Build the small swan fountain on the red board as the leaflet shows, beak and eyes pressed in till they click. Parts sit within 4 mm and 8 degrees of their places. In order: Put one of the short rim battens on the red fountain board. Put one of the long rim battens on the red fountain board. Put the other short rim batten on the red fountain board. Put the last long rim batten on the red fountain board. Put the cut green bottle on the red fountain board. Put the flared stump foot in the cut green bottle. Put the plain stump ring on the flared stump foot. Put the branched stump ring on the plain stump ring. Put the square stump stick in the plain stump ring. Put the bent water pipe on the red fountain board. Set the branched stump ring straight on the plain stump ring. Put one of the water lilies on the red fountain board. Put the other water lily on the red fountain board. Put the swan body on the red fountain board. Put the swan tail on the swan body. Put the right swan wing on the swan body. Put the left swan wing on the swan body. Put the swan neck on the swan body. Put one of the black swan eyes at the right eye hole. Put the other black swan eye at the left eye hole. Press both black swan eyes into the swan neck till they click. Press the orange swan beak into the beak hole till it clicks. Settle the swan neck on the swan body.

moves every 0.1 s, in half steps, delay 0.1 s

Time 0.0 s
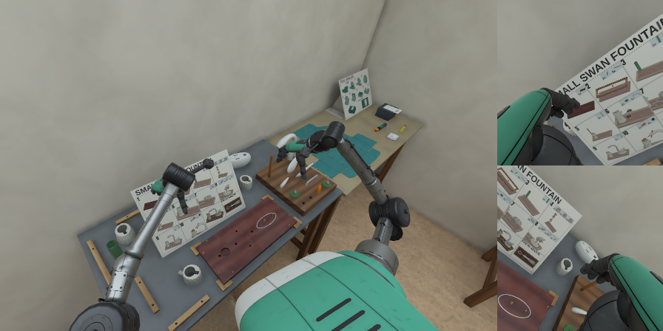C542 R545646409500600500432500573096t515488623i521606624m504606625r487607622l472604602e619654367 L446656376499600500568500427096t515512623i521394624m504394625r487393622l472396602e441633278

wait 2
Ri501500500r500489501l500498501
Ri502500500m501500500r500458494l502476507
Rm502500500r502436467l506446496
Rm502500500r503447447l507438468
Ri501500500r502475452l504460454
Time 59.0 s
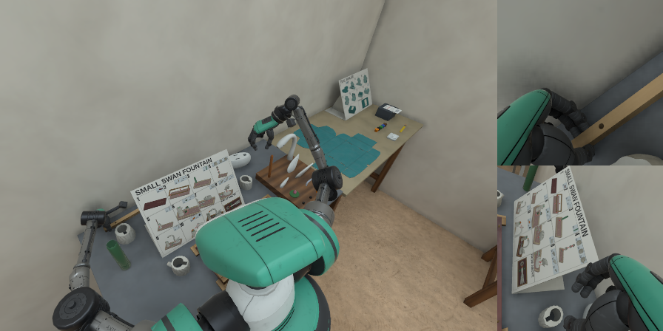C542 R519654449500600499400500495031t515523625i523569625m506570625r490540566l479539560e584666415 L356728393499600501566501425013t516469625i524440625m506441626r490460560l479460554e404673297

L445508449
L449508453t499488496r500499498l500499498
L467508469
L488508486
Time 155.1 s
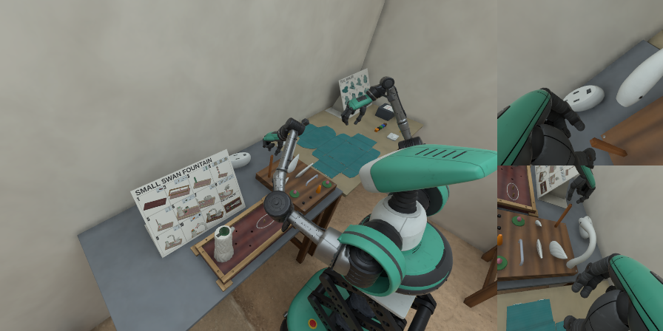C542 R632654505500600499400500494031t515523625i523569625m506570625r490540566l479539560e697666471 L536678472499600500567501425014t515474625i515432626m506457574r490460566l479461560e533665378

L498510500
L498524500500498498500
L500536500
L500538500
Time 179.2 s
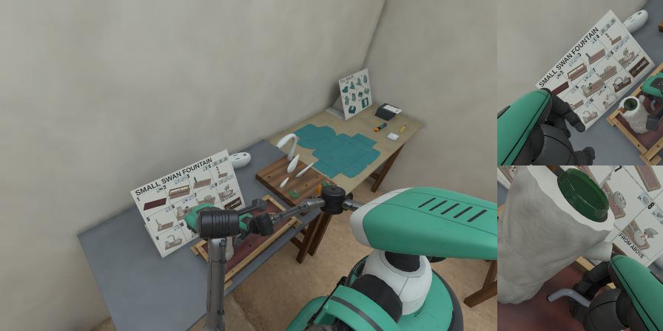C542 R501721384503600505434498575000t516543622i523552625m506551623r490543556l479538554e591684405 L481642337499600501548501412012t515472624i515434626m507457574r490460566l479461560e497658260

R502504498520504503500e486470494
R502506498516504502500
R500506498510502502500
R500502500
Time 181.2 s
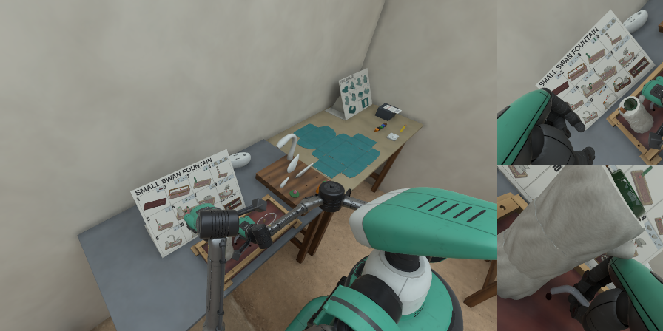C542 R501721383508597523431489572000t516543622i523552625m506551623r490543556l479538554e587676402 L481642337499600501548501412012t515472624i515434626m507457574r490460566l479461560e497658260

R500500498
hold
hold
hold
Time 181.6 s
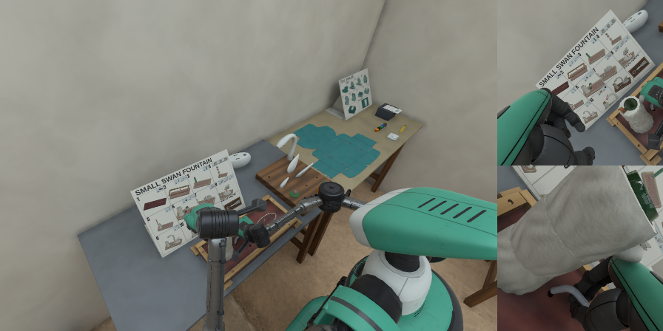C542 R502721383513597523429493570000t516543622i523552625m506551623r490543556l479538554e586676401 L481642337499600501548501412012t515472624i515434626m507457574r490460566l479461560e497658260

R500500500500498496500
R500502500500496492500
R500500500500496492500
R502500500500496494500
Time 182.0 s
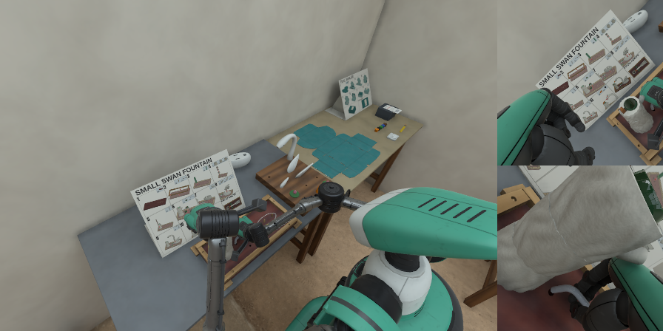C542 R502722383516596523428496569000t516543622i523552625m506551623r490543556l479538554e586676400 L481642337499600501548501412012t515472624i515434626m507457574r490460566l479461560e497658260

hold
R500500500
hold
hold
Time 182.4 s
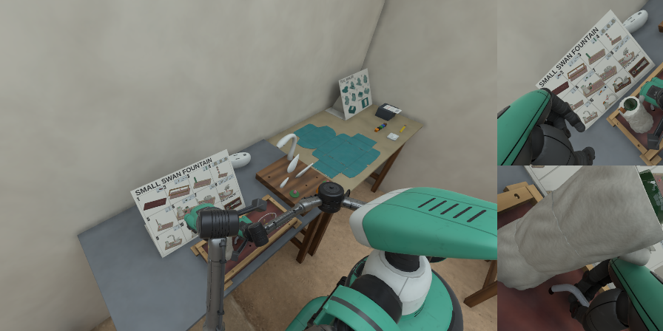C542 R502722384517596523427497568000t516543622i523552625m506551623r490543556l479538554e586676400 L481642337499600501548501412012t515472624i515434626m507457574r490460566l479461560e497658260

R500500500500496492500
R500500500500492486500
R498500500
R500502500
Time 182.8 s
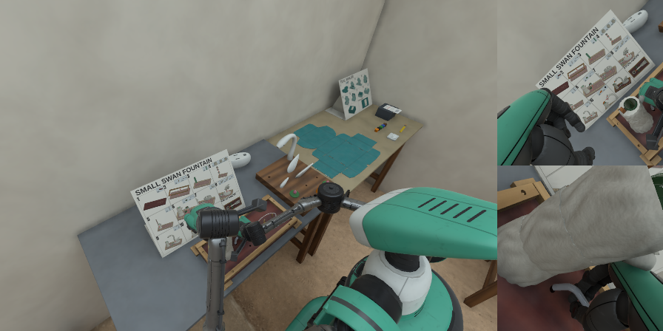C542 R502722383522595523424502565000t516543622i523552625m506551623r490543556l479538554e585675399 L481642337499600501548501412012t515472624i515434626m507457574r490460566l479461560e497658260

R502504500
R500504502
R500504502500500498500
hold
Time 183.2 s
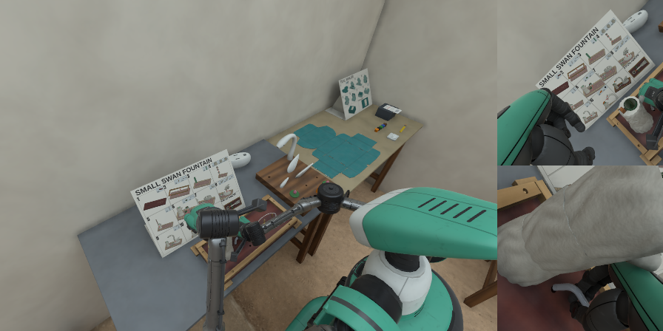C542 R502723384523595523424502565000t516543622i523552625m506551623r490543556l479538554e585675399 L481642337499600501548501412012t515472624i515434626m507457574r490460566l479461560e497658260

hold
R500500498
hold
hold
R502494500
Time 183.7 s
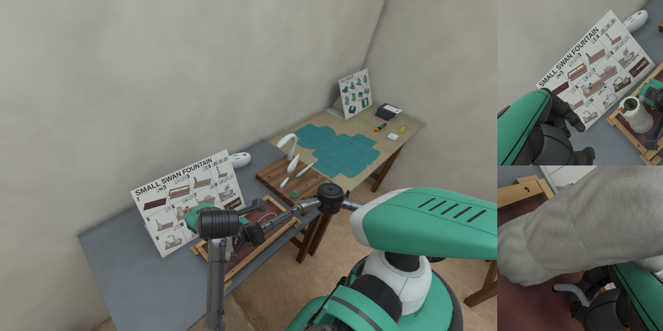C542 R502723384523594523424503565000t516543622i523552625m506551623r490543556l479538554e584675398 L481642337499600501548501412012t515472624i515434626m507457574r490460566l479461560e497658260

R502490500e500488504
R500486500
R500486500
R500488500
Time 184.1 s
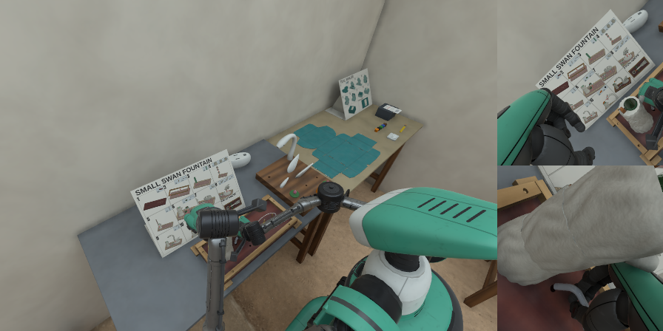C542 R502722384523594523424503565000t516543622i523552625m506552624r490543556l479538554e584674399 L481642337499600501548501412012t515472624i515434626m507457574r490460566l479461560e497658260

hold
hold
hold
R500488498
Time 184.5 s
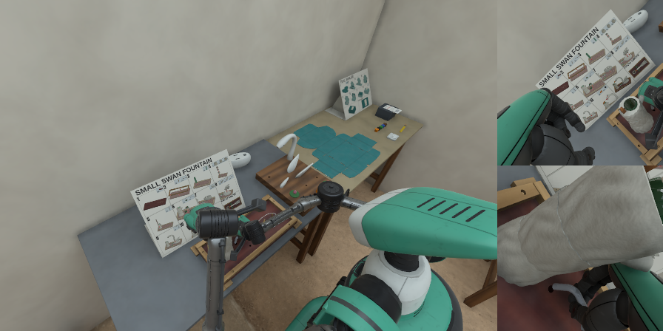C542 R502721384523594523424503565000t516542622i523552625m506553624r490543556l479538554e584674399 L481642337500600501548501412012t515472624i515434626m507457574r490460566l479461560e497658260

R500482498
Ri499497499
Rt499506498
hold
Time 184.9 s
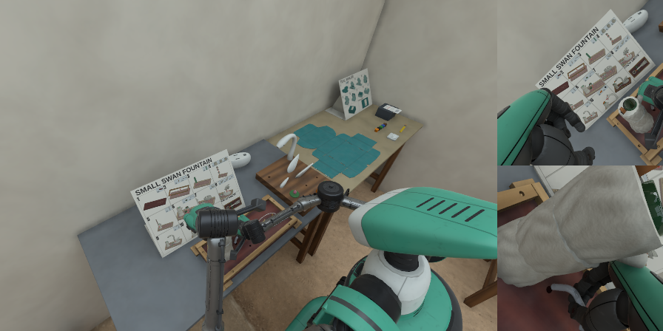C542 R502720384524594523424503565000t517541623i523553625m506555625r490543556l479538554e584673399 L481642337500600501548501412012t515472624i515434626m507457574r490460566l479461560e497658260

hold
R502484498
R502480498e498482502
R502482498e498480502
hold
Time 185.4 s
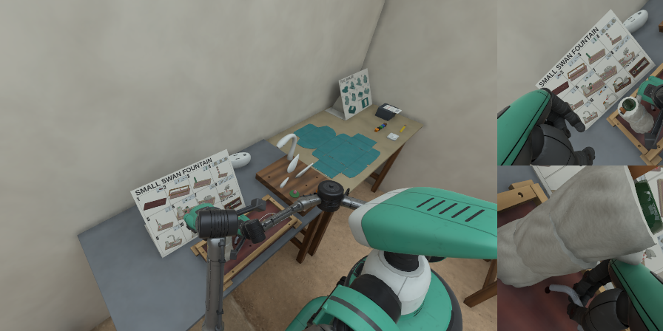C542 R502719384524594523424503565000t518539624i523554625m506555625r490543556l479538554e584672399 L481642337500600501548501412012t515472624i515434626m507457574r490460566l479461560e497658260

hold
hold
hold
hold
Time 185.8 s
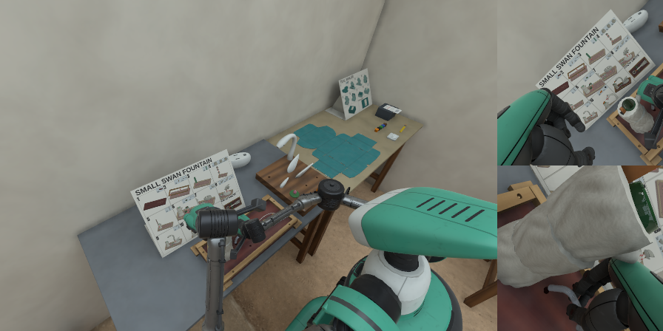C542 R502719384523594523424503565002t518538624i523555626m506555625r490543556l479538554e584671399 L481642337500600501548501412012t515472624i515434626m507457574r490460566l479461560e497658260

R502490498498502502500
R502490498496502506500
R502490500496502506500
R502490500494502506500
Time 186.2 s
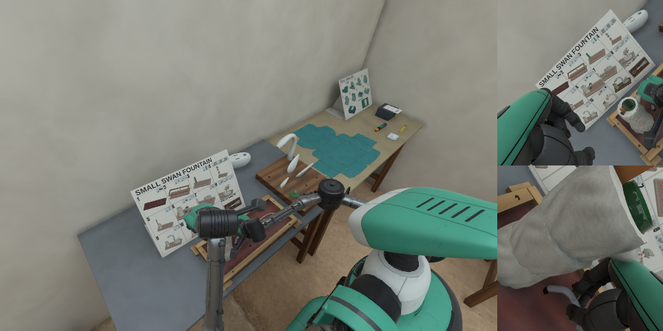C542 R502718384522595522425502566003t518537624i523556626m506555625r490543556l479538554e585671400 L481642337500600501548501412012t515472624i515434626m507457574r490460566l479461560e497658260

R502492498494504506500
R504492498496504504500e504490506
R504492498496502504500e504484508
R502492500496502506500e504486510
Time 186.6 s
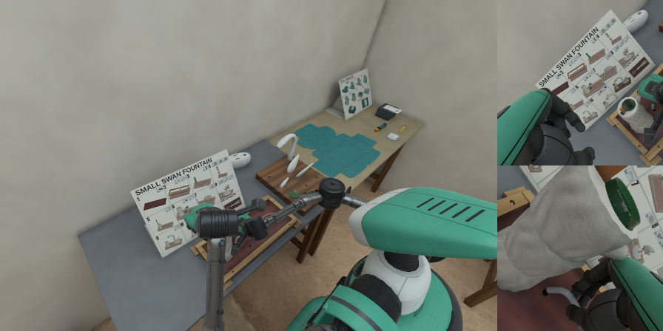C542 R502718384519597518426502567003t518537624i523556626m506555625r490543556l479538554e586671402 L481642337500600501548501412012t515472624i515434626m507457574r490460566l479461560e497658260

R502494500494504506500e506494510
R502494500494502504500
R502494500496502504500
R502494500496502506500
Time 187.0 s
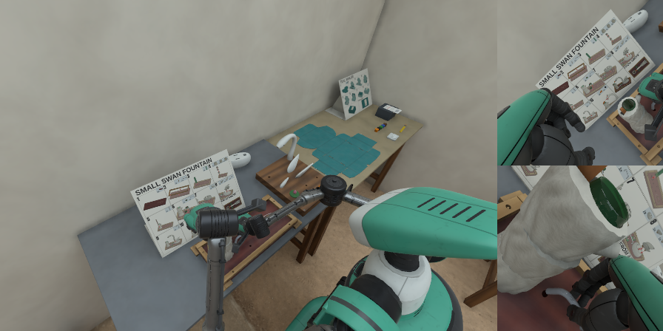C542 R502718384515598514427501569004t517537624i523557626m506555625r490543556l479538554e587670404 L481642337500600501548501412012t515472624i515434626m507457574r490460566l479461560e497658260

R502494500494504506500
R502496498494504506500
R502496498496502506500
R502494500496502504500
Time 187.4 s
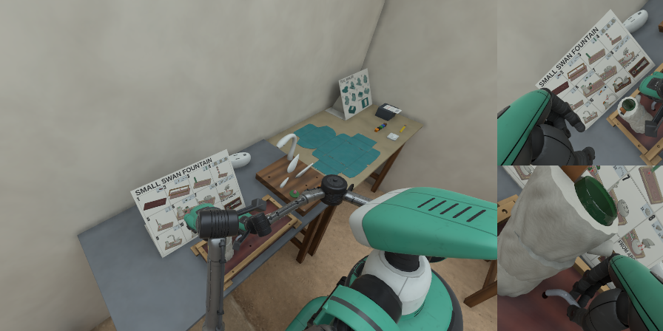C542 R502718384511599510429501570004t517537624i523556626m506555625r490543556l479538554e588671405 L481642337500600501548501412012t515472624i515434626m507457574r490460566l479461560e497658260

R502494500496502504500
R502496500496502506500
R502496500494502506500
R502496500494504504500
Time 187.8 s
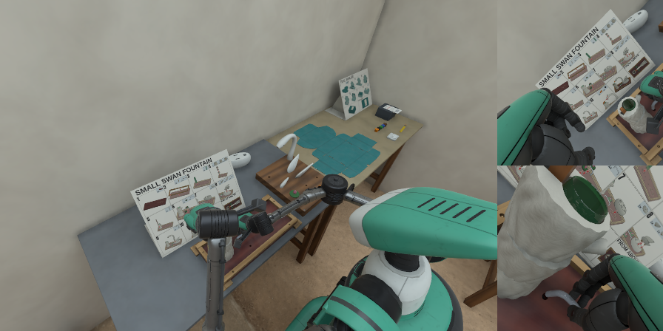C542 R502718384508599508430500571004t516537624i523556626m506555625r490543556l479538554e590671407 L481642337500600501548501412012t515472624i515434626m507457574r490460566l479461560e497658260

R502496498496504504500
R502496498496502506500
R502496500494502506500
R502494500494502506500
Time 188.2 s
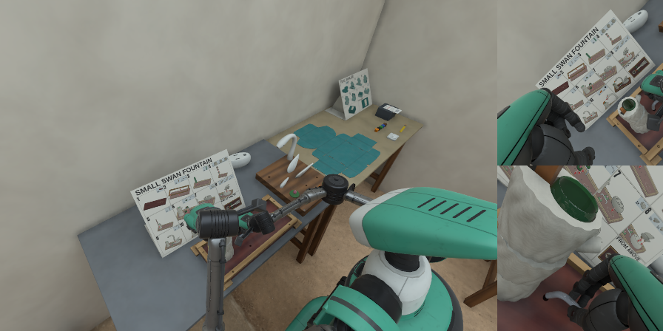C542 R502718384504600504432500573004t516537624i523556626m506555625r490543556l479538554e591673408 L481642337500600501548501412012t515472624i515434626m507457574r490460566l479461560e497658260

R502496500496504506500
R502496500496504504500
hold
hold
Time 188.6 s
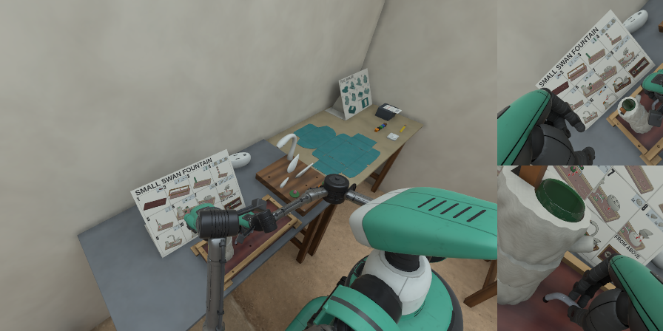C542 R502717384500600500433500575000t516539624i523555626m506553624r490543556l479538554e592674410 L481642337500600501548501412012t515472624i515434626m507457574r490460566l479461560e497658260

hold
R500506500
R498512498
R498512498
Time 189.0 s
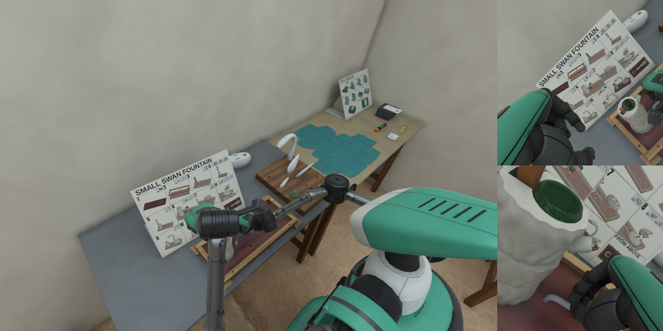C542 R502718384500600500434500575000t516543622i522552625m506551623r490543556l479538554e592674410 L481642337499600501548501412012t515472624i515434626m507457574r490460566l479461560e497658260

R498510498
R500508498
hold
hold
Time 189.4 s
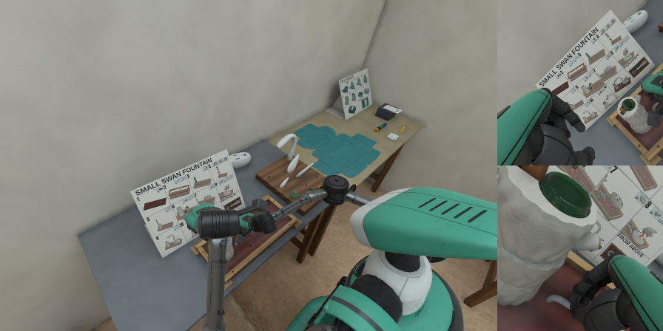C542 R501719383500600500434500575000t516542622i522552625m506550622r490543556l479538554e592675409 L481642337499600501548501412012t515472624i515434626m507457574r490460566l479461560e497658260

hold
Rt499489502i501510501m501514504r500498510l500501503
Rt499484502i501514501m501522504
Rt499478502i502518501m500530503
Rt500479501i501519500m500523501r500500502l501500502
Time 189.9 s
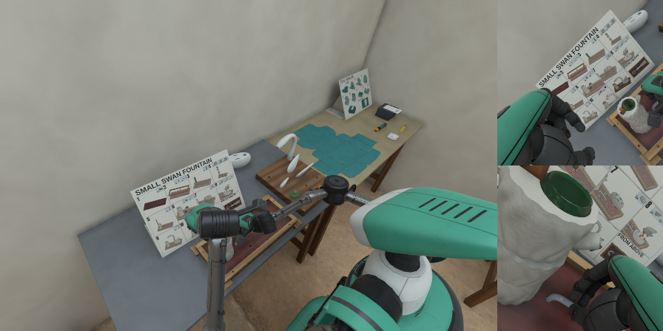C542 R502720383500600500433500575009t515535624i523559625m506560625r490540563l479539556e592675409 L481642337499600501548501412012t515472624i515434626m507457574r490460566l479461560e497658260

Rt500481500i500519500m500516500r500500501
Rt500482500i500520500m500512500l500500502
Rt500487500
R500498500
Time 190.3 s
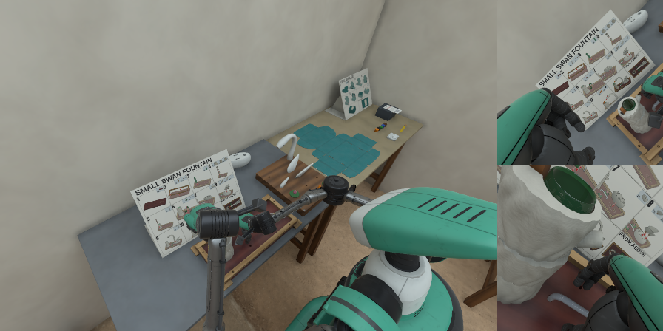C542 R502720383500600500434500575058t515511625i524583626m506585626r490540566l479539558e592675409 L481642337499600501548501412012t515472624i515434626m507457574r490460566l479461560e497658260

hold
hold
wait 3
R500498500
R500484500
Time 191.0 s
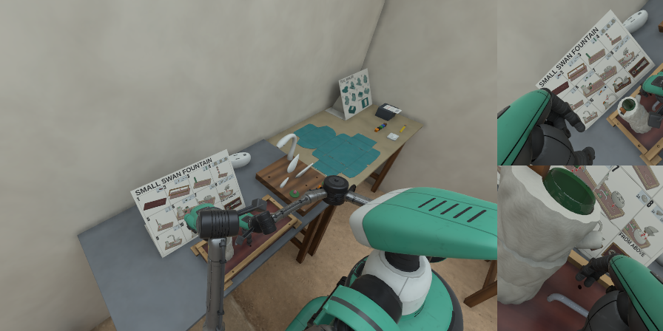C542 R501720383500600500434500575071t515503625i524590626m506590625r490540566l478539559e592675409 L481642337499600501548501412012t515472624i515434626m507457574r490460566l479461560e497658260

R500462500
R500444500500498500500e498470504
R500434498498498502500e498464504
R492430492494498506500
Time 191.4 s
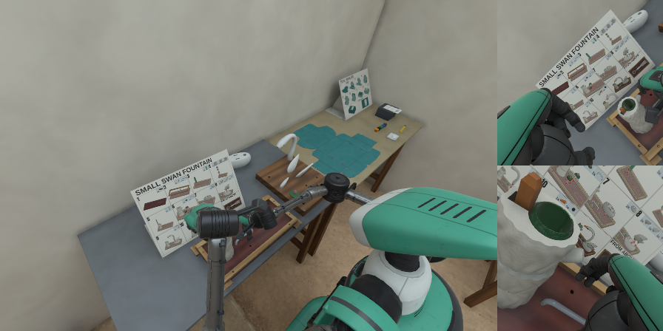C542 R501711383500600500433500574071t515503625i524590626m506590625r490540566l478539559e592671409 L481642337499600501548501412012t515472624i515434626m507457574r490460566l479461560e497658260

R480428483486494512500
R471432477478492517500
R465436473477490521500
R463440469475490525500
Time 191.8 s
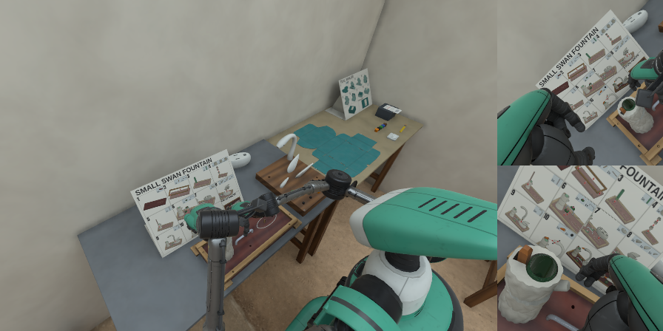C542 R496696379490599488430502571071t515503625i524590626m506590625r490541566l478539559e591667409 L481642337499600501548501412012t515472624i515434626m507457574r490460566l479461560e497658260

R463442469473490525500
R465444471475490523500e498500498
R465446471475490523500e496500496
R471470475478492519500
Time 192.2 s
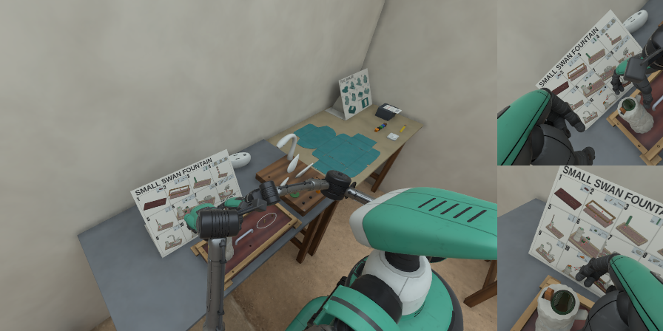C542 R487683371475592468424502565071t515503625i524590626m506590625r490540566l478539559e591667409 L481642337499600501548501412012t515472624i515434626m507457574r490460566l479461560e497658260

R484514484488496512500
R494532494494498506500
R498520500498500502500
hold
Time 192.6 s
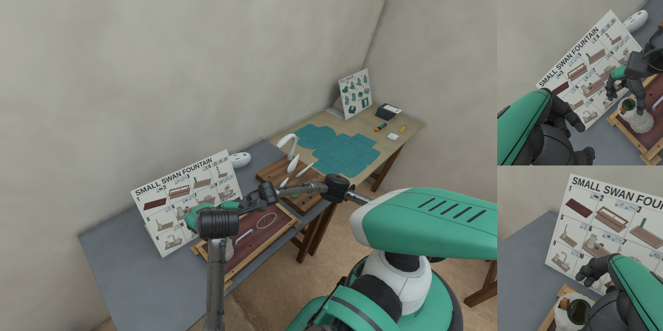C542 R484685368470586460422502562071t515503625i524590626m506590625r490540566l478539559e591671408 L481642337499600501548501412012t515472624i515434626m507457574r490460566l479461560e497658260

hold
R502498498
R502508500
R500522502
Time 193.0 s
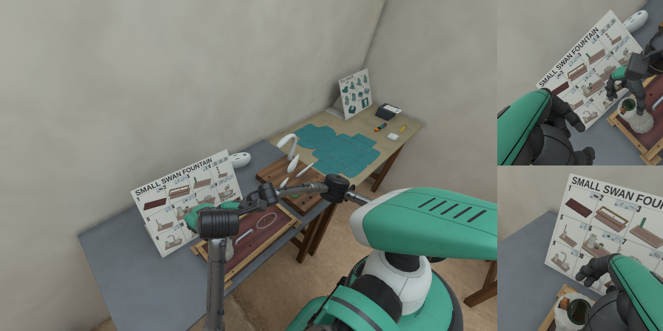C542 R484685368469586460422501563071t515503625i524590626m506590625r490540566l478539559e591671408 L481642337499600501548501412012t515472624i515434626m507457574r490460566l479461560e497658260

R500534500
R500536500
R502528500
hold
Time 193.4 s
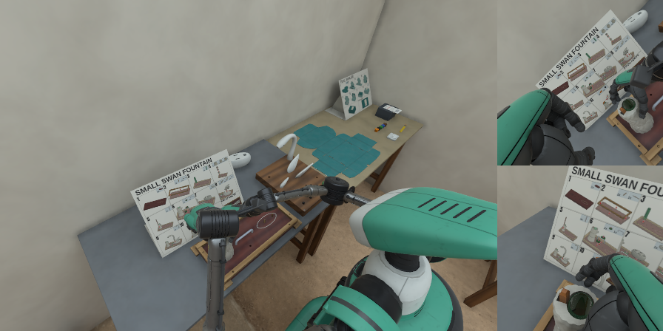C542 R484692368470587460422501563071t515503625i524590626m506590625r490541566l478539559e592675409 L481642337499600501548501412012t515472624i515434626m507457574r490460566l479461560e497658260

hold
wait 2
Rt500502500i500499500m500497500
Rt500504500i500497500m500495500
Rm500495500
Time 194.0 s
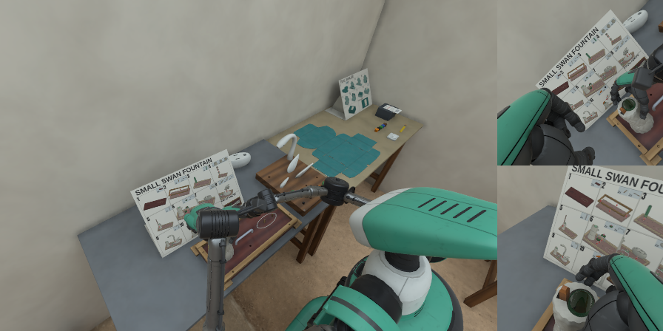C542 R484693368469586460422501563070t515504625i524590626m506588625r490540566l478539559e592676409 L481642337499600501548501412012t515472624i515434626m507457574r490460566l479461560e497658260

Rt500504500i500497500m500495500
Rt500504500i500497500m500495500
Ri500497500m500495500
Rt500504500i500496500m500495500
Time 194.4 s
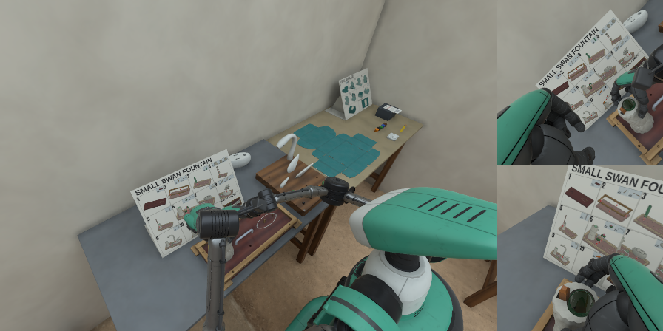C542 R484693368469586460422501563060t515509625i524586626m506582625r490540566l478539559e592676409 L481642337499600501548501412012t515472624i515434626m507457574r490460566l479461560e497658260

Rt500504500i500496500m500495500
Rt500499500i500496500m500499500
Ri500495500
Ri500495500
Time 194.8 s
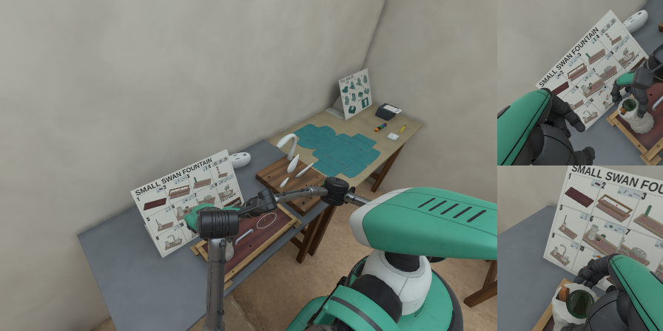C542 R484693368469586460422501563056t515510625i524581626m506580626r490540566l478539559e592676409 L481642337499600501548501412012t515472624i515434626m507457574r490460566l479461560e497658260

Ri500494500
Ri500498500
Rt500506499i499498499m500497499r500500499
Rt501511499i499496499m500495499r500500497l501501498
Rt501515499i499494499m500494499
Rt501513499m500494499r500500497l501501497
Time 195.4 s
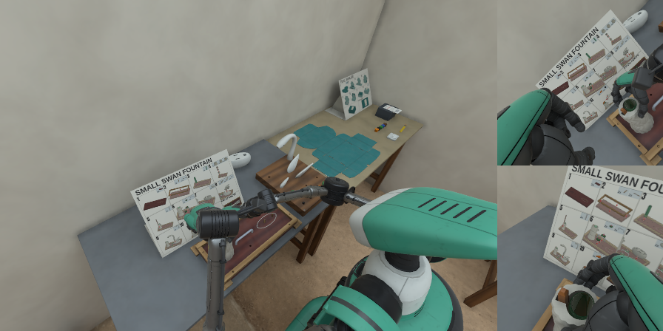C542 R484693368469586460422501563053t515510624i524578625m506579625r490541565l478539559e592676409 L481642337499600501548501412012t515472624i515434626m507457574r490460566l479461560e497658260

R500500500500502500500t501514499i499491499m500492499r500500497
R502500500500506500500r500500497l500500498
R502500500500506500500r500500497l500500498
R502500500500506500500
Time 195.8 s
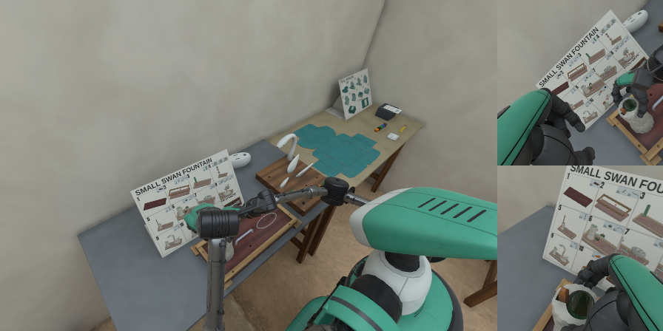C542 R484693368469586461423501564052t515511624i524577625m506578625r490541562l479540556e592676409 L481642337499600501548501412012t515472624i515434626m507457574r490460566l479461560e497658260

R502500500500506500500i500493499r500500497l500501498
R502500498500506500500
R502500498500506500500
R504498498500506500500r500501498l500501498
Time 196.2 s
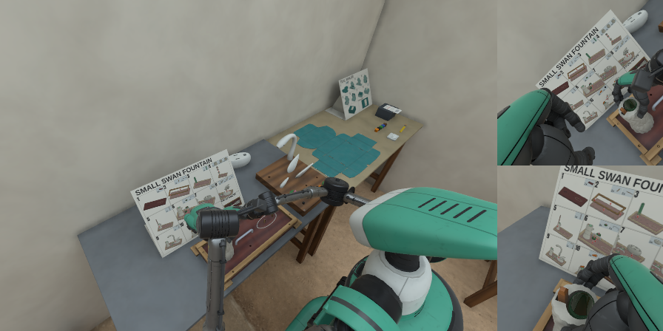C542 R484693368467586462426501568052t515511624i524577625m506578625r490540559l478541553e592676408 L481642337499600501548501412012t515472624i515434626m507457574r490460566l479461560e497658260

R504500500500506500500
R502500500500506500500
R502500500502506500500m500493498r499501499
R502500498502506500500e498492500
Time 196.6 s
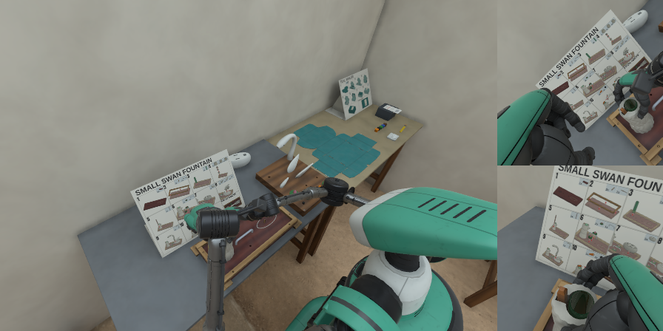C542 R485693368465586464429501571052t515511624i524577625m506578625r490541557l478542551e592676408 L481642337499600501548501412012t515472624i515434626m507457574r490460566l479461560e497658260

R502500498500506500500
R502498500500506500500
R502498500500504500500
hold
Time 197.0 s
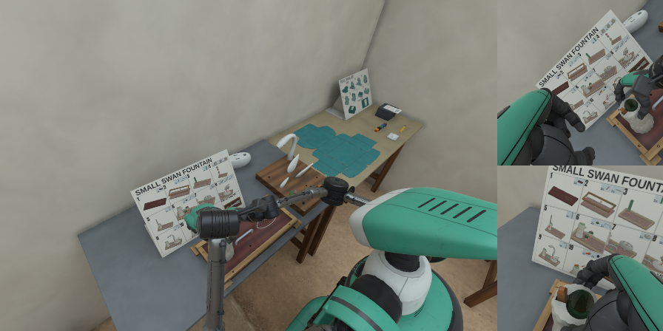C542 R485693368463587466433501574052t515511624i524577625m506577625r490542556l478542551e591675408 L481642337499600501548501412012t515472624i515434626m507457574r490460566l479461560e497658260

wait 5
R500498502
hold
R500498502
hold
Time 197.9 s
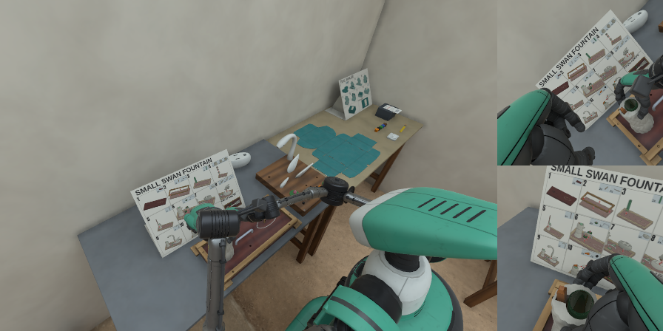C542 R485693369463587466433501574052t515511624i524577625m506577625r490542556l478542551e591675408 L481642337499600501548501412012t515472624i515434626m507457574r490460566l479461560e497658260

hold
R500498500t500511499i499495499m500495499r500501499
Rt500504500i500498500m500498500r500501500
Rt500499500i500501500m500501500r500499500
Rt500499500i500501500m500501500r500499500
Rt500498500i500502500m500502500
Rt500498500i500503500m500502500
